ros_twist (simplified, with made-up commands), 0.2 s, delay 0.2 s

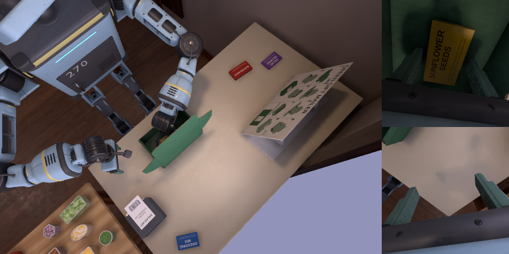R 431 -182 142, 0 -1 -100, 86 -52 0, 90. L 470 50 24, -1 -1 -100, -100 0 1, 71. Base. Camera 808 -20 1049, -28 16 -95, 68 73 -9

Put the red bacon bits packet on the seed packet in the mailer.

right_twist: {linear: {x: 0.000, y: 0.000, z: 0.000}, angular: {x: 0.00, y: 0.00, z: 0.00}}
right_gripper: {position: 0.090}
left_twist: {linear: {x: -0.003, y: 0.087, z: 0.162}, angular: {x: -0.01, y: -0.02, z: -0.04}}
left_gripper: {position: 0.076}
cmd_vel: {linear: {x: 0.000, y: 0.000}, angular: {z: 0.00}}
